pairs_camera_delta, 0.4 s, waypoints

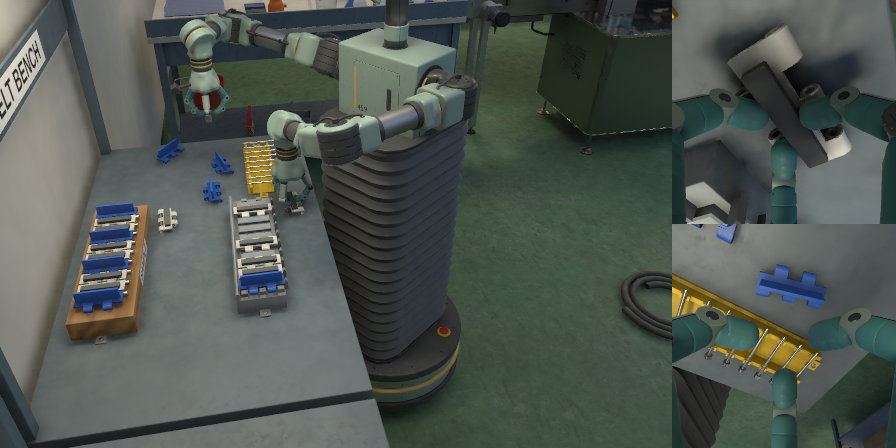R -376 -316 1750, 1 82 58, -19 -57 80, 36, tips 0 -26 133, 22 13 132, -22 13 133. L -131 -62 1691, 1 82 58, 96 -16 21, 24, tips 0 20 133, 17 -10 133, -17 -10 132. Base. Camera 942, -1 -81 -58

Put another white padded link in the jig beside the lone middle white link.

R: thumb thumb_x=+0 thumb_y=+0 thumb_z=+0 index index_x=+0 index_y=+0 index_z=+0 middle middle_x=+0 middle_y=+0 middle_z=+0 | L: position x=-1 y=-4 z=-2 grip=-5 thumb thumb_x=+0 thumb_y=-2 thumb_z=-2 index index_x=-3 index_y=+2 index_z=-2 middle middle_x=+3 middle_y=+2 middle_z=-2 | base forward=+0 left=+0 turn_left=+0.0
